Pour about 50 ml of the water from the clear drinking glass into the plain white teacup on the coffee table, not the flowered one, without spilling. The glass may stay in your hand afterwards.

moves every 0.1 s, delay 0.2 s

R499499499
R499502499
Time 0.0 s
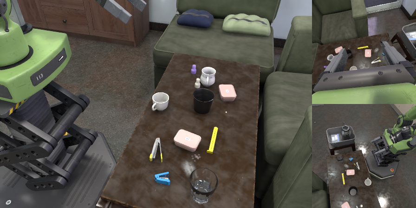C542 R485575429578554468465495407094e410490448

R499509499e501510501
R499517500e500519501
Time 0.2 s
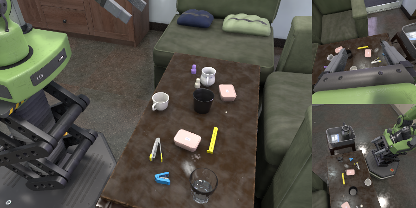C542 R485575429578554468465495407094e410490448

R499523500e500524501
R500522499e501524501
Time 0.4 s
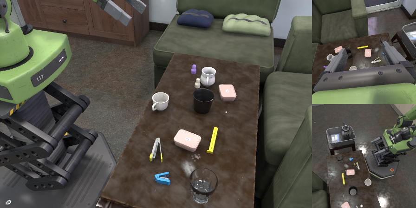C542 R485578429578554467465495407094e411491449

R500519499e499521499
R499512499e497515495
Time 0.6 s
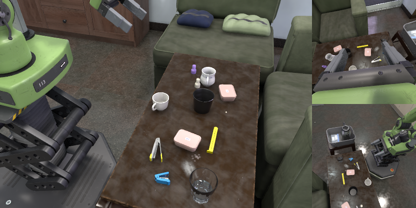C542 R485583429578554467465494407094e411496449

hold
hold
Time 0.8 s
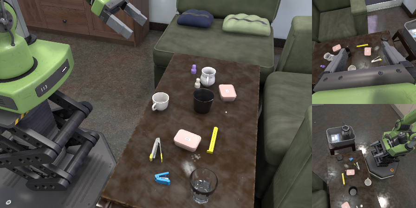C542 R485588429578554467465494407094e411501449

hold
hold
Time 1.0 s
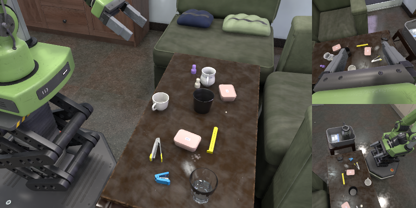C542 R485588429578554467465495407094e410503448

hold
R501503496
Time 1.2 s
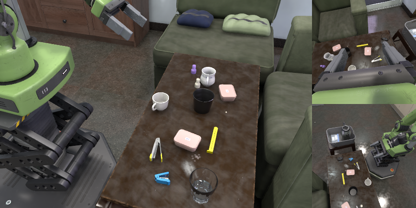C542 R485588429578554467465495407094e410502448

R504508491
R508517482501500500500
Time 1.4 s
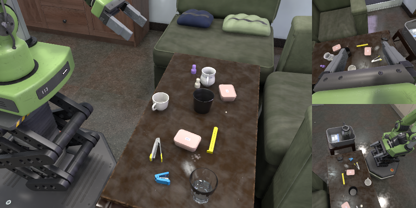C542 R485588429578554468465495407094e410502448

R512524475501500501500
R514531468501499501500
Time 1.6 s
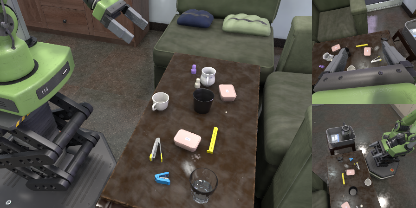C542 R486590427578554468465495407094e412503449

R515536464501499501500
R514538462502499502500
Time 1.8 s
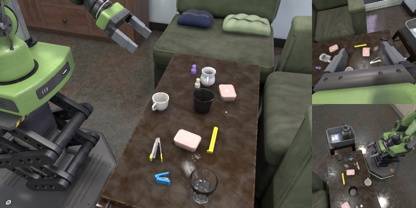C542 R489596422577555468465495407094e418507450

R513538463
R512538463502499501500
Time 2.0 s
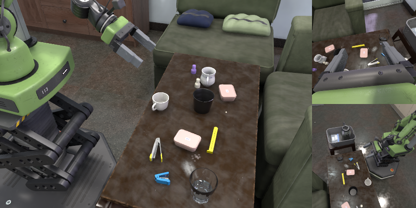C542 R493604414577555469465495406094e428513451

R511539463501499501500
R510539462502499502500
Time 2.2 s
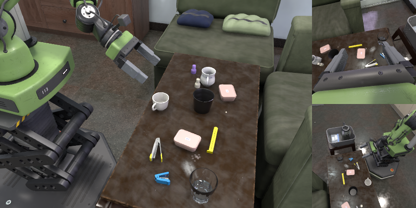C542 R496612406577557470466496406094e439519448

R510540463
R511539463502499501500e528527442
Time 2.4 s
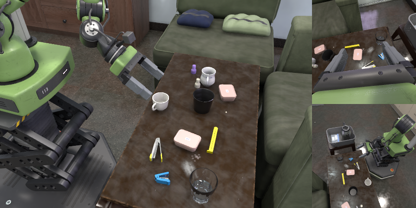C542 R498621399576558471467496406094e449527442

R510540464502499502500e521526435
R510539465e514525429
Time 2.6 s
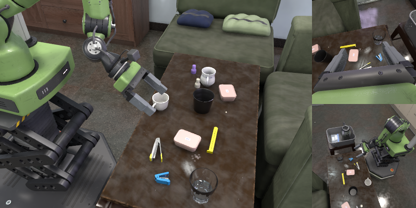C542 R501629391576559472467497406094e457533432

R511540465502499502500e509529436
R512541466502499502500e509537461
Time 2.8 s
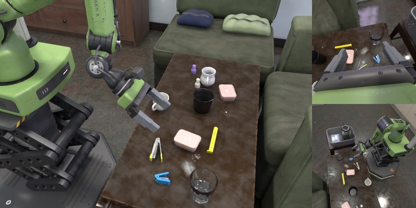C542 R503638383575560472467498406094e462539419

R514540467e511544487
R516540470502498502500e511549503
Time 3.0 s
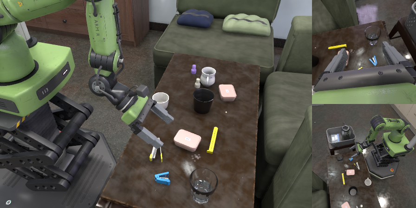C542 R506647376575561473467498406094e464545406

R518538473e509552508
R518532479e506546508
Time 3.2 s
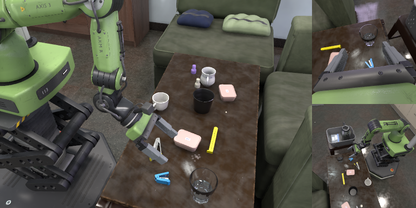C542 R509655369574562474468499405094e466554402

R517525485501500501500e502537509
R514516491e501526509
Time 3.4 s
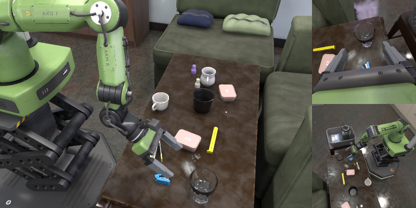C542 R513663363574563476469500405094e468565403

R510509496e500516506
R506501499e500505503
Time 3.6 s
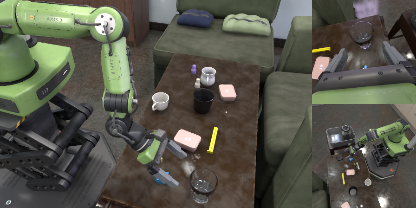C542 R517669360573564476469500405094e469573404

Re500503503
hold
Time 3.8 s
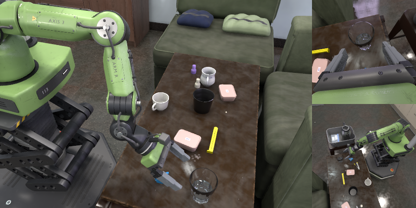C542 R518670360573564476469500405094e469577406

hold
hold
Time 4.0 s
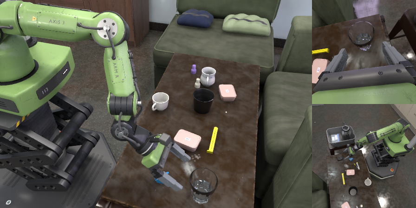C542 R519670360573564476469500405094e469577406

hold
hold
R498498499
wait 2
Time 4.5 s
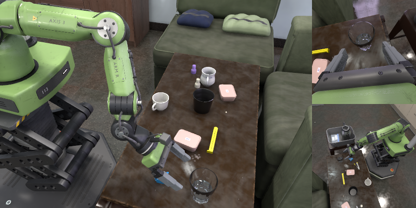C542 R519670360573564476469500405094e469577406

hold
R503503499
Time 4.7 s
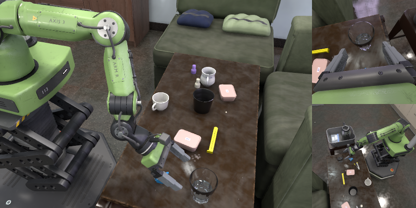C542 R518670360573564476469500405094e469577406

R507509498e499514501
R512517496e498522502
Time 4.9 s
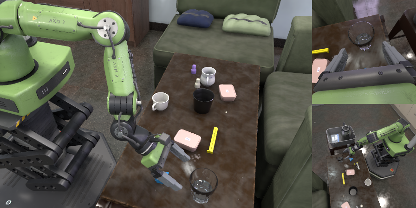C542 R518670360573564476469500405094e469577406

R516521496
R517522494
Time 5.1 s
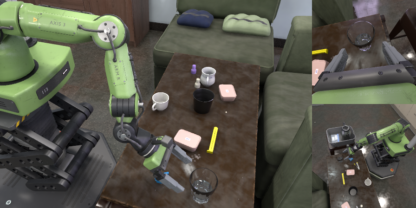C542 R520673359573564476469500405094e469579406

R516520494
R515518495
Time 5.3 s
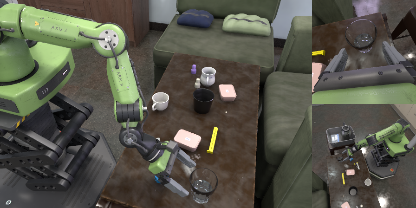C542 R524678358573564476469500405094e468585406

R515516495
R513513495
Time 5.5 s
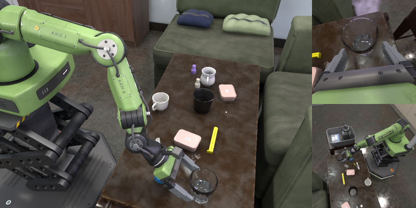C542 R528682357573564476469500405094e467590404

R511510495
R508507497
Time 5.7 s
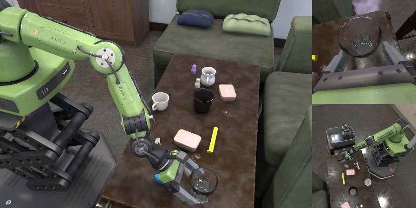C542 R531686356573564476469500405094e465594401

R505504498
R502501499
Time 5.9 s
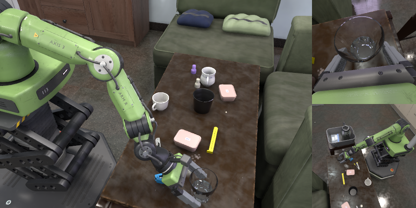C542 R533688355573564476469500405094e464598399

hold
hold
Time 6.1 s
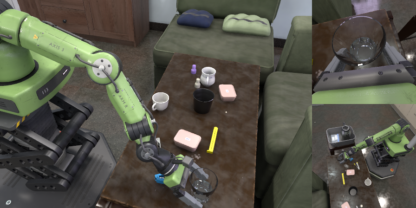C542 R534689355573564476469500405094e463600398

R499498500500499500460
R499498500500499500460
R499498500500500500460
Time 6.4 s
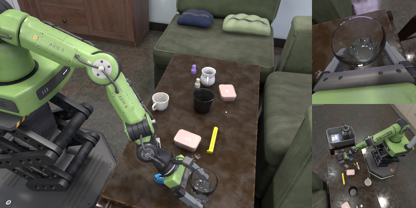C542 R534689355573564476469500405094e463600398

hold
R500499500
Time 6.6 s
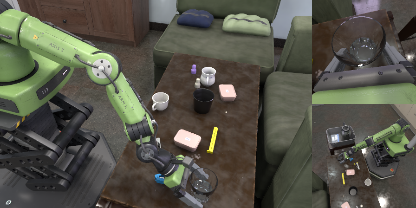C542 R534689355573564477470500405094e463600398

R500499500500500500460
R499499499500500500460
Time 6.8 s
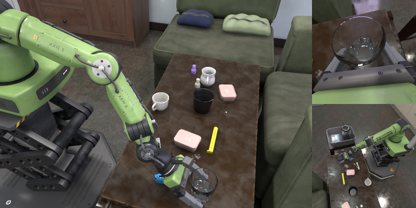C542 R534689355573564476469500405085e463600398

R499499500500500500490
R499499500500500500490
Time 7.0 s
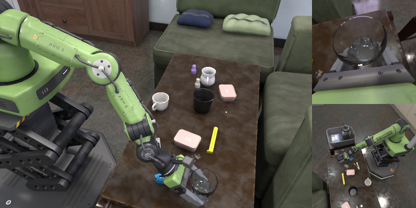C542 R534689355573564476469500405074e463600398

R499499500500500500490
R499498500
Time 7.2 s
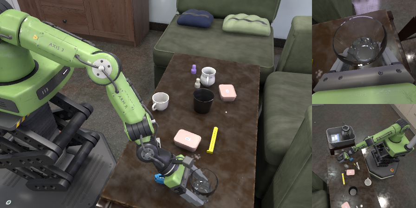C542 R534689355573564476469500405074e463600398

R499495500
R499489500
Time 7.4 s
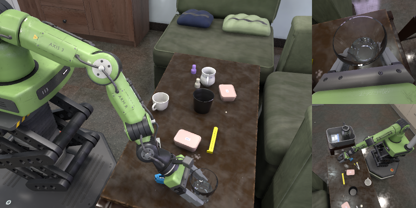C542 R534689355573564476469500405074e463600398

R499479502
R496472506
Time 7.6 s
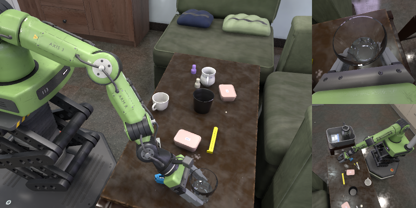C542 R534689355573564476469500405074e463600398

R492470511
R490472514
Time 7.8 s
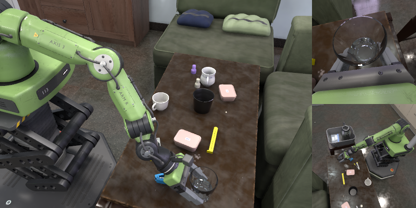C542 R534685355573564476469500405074e465596400

R491479512
R493487509
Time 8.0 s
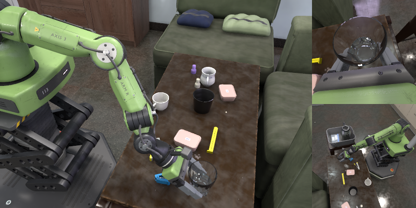C542 R532680357573564476469500405074e467590403

R496493504
hold
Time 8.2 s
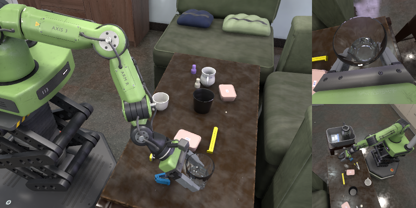C542 R530675360573564476469500405074e468585407

hold
hold
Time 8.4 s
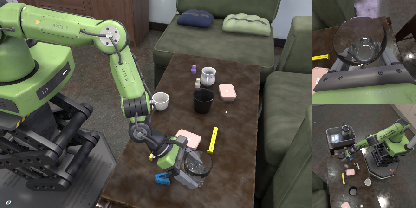C542 R530674361573564476469500405074e468583408

R497497504
R495495511500499499500
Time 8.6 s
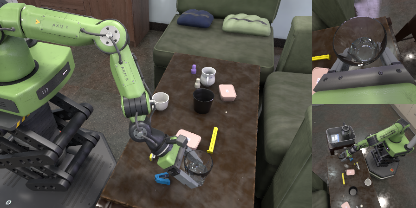C542 R530674361573564476469500405074e468583408

R492493521500498499500e502490511
R488492530500497500500e502486519
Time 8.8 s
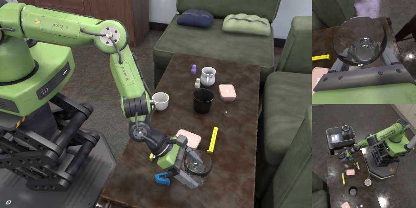C542 R529674362573564476469500405074e469583409

R484491541500496500500
R481490547500496500500
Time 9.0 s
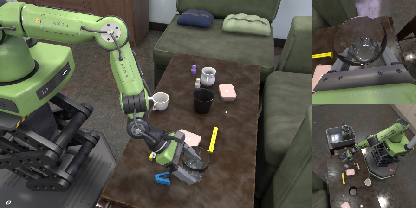C542 R528673365574564477471500404074e469581411

R478492550500496500500
R477492550500496500500
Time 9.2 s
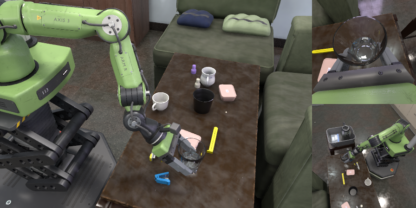C542 R525671373574564479473500404074e469578417

R476494551500496500500
R476495551501496500500
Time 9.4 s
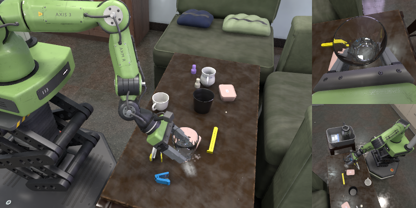C542 R520670384575564481476500403074e469575425

R476495551502496501500
R475496550503497502500e491490528
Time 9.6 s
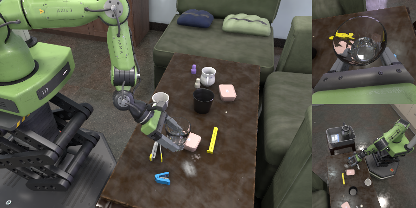C542 R515669394575564483479500402074e467572432

R475496551505497502500e489492528
R476497551506497503500e486493531
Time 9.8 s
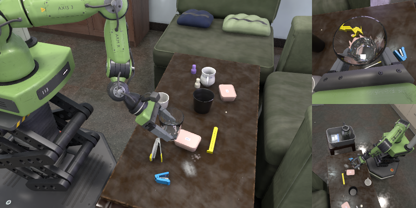C542 R510668405575565486482501402074e465571439

R476498552506497503500e485493533
R476498552506497504500e483493530
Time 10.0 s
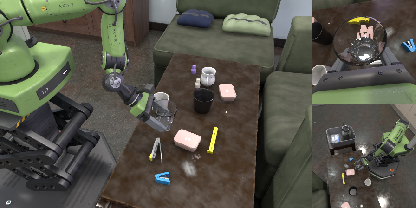C542 R505667415574567490483503401074e463569445

R477498552507497505500
R478500552508497505500
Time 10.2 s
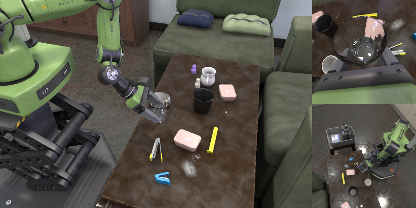C542 R500667426572569494485507401074e460567451

R480500553510498506500
R481500555511498507500
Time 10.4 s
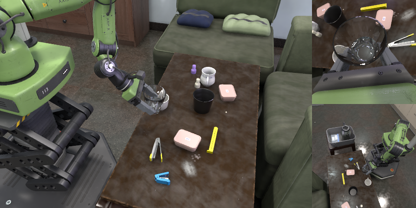C542 R495667437570572499487511401074e456565457

R486500555512497508500
R490502552513497509500
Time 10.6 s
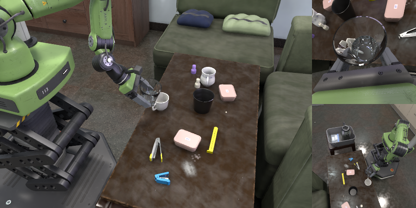C542 R491668448567574505488517402074e453563461

R497502544513498509500
R502501534512499509500
